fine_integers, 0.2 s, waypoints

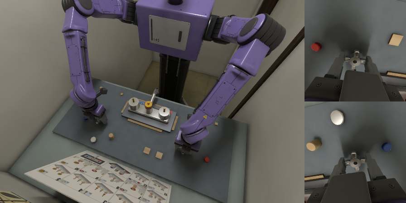R 573 -192 54, 0 0 -100, 2 -100 0, 53. L 558 241 54, 0 0 -100, 2 -100 0, 53. Base. Camera 798 199 744, -50 -22 -83, -38 92 -2
57325,-19225,5443,-31413,-316,1,5319,55780,24147,5423,31409,298,-20,5322,0,0,0

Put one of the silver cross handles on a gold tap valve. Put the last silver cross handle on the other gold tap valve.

54529,-16233,9626,-31414,-331,-7,4667,53097,21059,9506,31410,288,-39,4684,-5,0,3
